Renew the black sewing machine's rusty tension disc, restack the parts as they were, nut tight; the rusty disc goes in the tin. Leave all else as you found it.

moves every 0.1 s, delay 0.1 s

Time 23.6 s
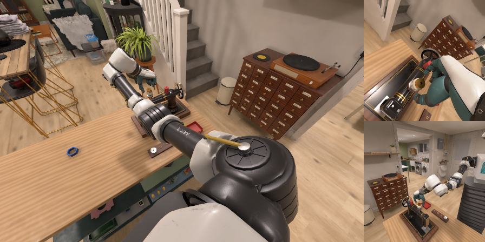C549 R455615410500600500566500575030t515516624i515578625m506544574r490540566l479539560e481587325 E451549

Rt500509500i500488500
Rt500509500i500489500
Rt500510500i500495500
R500499498t500500499i500497499r500500499
R500499498500498500500t500504498i501491497m500500498r500500498l500500498
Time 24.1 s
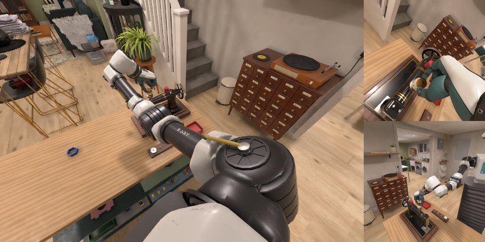C549 R455616410500600500566500575012t515528625i515567626m506543574r490540566l479539560e481588325 E451549

R500499498500491500500t501509496i502485495m500500497r500500497
R500498498500483500500t501511496i502485495m500500497r500500497l501500497
R500497498501478500500t501513497i503484496m500500497r500500497
R500497498501476500500m500500497r500500497l501501498
R499497498500476500500t499508499i501489498m500500497r500500497l500500498
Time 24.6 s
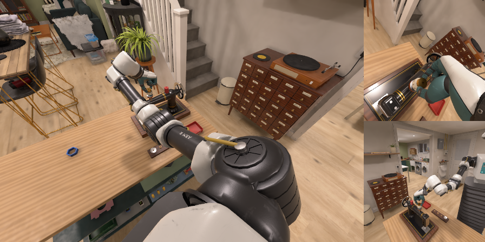C549 R455616410500600500548500588011t516529624i516565625m506544571r490540562l479539556e484593324 E451549

R499498498500476500500t499508498i501489497m500500497r500500497l500500498
R500498498500477500500t499503499i501492498m500500497r500500497l500500498
R500498498500476500500m500500497r500501498l500501498
R500498498500471500500t499504499m500500497l500501498
R500498498500466500500t499505499m500501498r499501499
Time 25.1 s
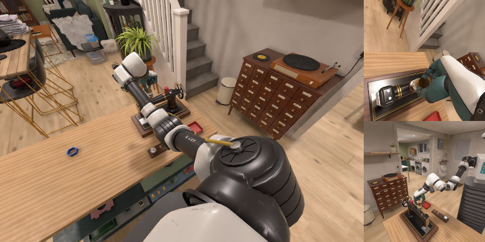C549 R455616410500600500504500600012t516528624i515565626m506544565r491541558l479541553e493601324 E451549

R500498498500463501500r499501499l500501499
R500498498500461501500
R500498498500461500500t500507498i501491497m500500499r500501499
R500498498500461500500t500509498i501489497r500501499l500500499
R500498498500462500500t501511497i502488496
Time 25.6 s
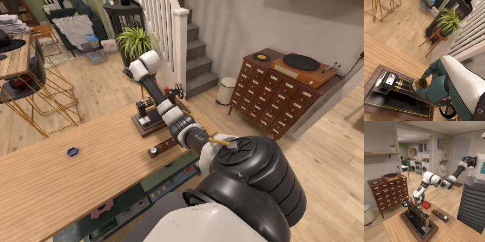C549 R454616410501600500444501583012t515528624i515564625m506545563r490542557l478542552e506602329 E451549

R500497499500461501500t501512497i502487496r500501499
R500497499500462501500t501514496i503485496
R500497499500463501500i502486496
R500497498500475501500
hold
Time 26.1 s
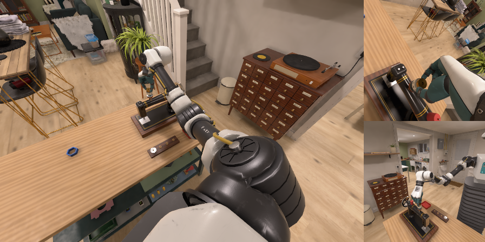C549 R454616410500600500407500538011t516528624i515564625m506545563r490543556l478541551e510594336 E451549

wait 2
Rt499507498i501493498
Rt501500500i500499500
Rt500498500i500502500
Rt500496500i500504500
Rt499490500i500512500m500500502r500499502l500499501
Rt499483500i500519500m500500506r500497503l501497503
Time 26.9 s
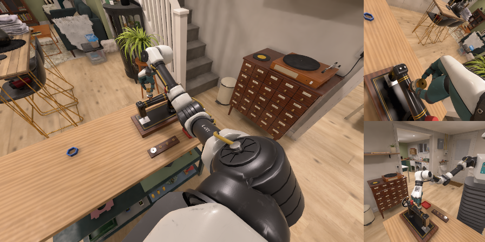C549 R454616410500600499407500536015t517525624i515566625m506545563r490543556l478541551e511594336 E451549

Rt499487500i500515500m500498507r500498506l501498505
Rm500499507r500499504
Rm500500505
Rr500500502l500500502
Rm500500502r500500502
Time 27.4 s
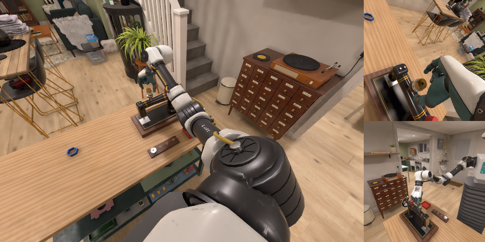C549 R455616410500600499407500536039t515509624i515584625m506543572r490540562l478539556e511594336 E451549

Rm500500501r500500502l500500502
Rr500500502l501500502
Rr500500502
R500497498501503500500r500500502
R500493498500507500500l500500501
R500492498500513500500
R500492498500517500500
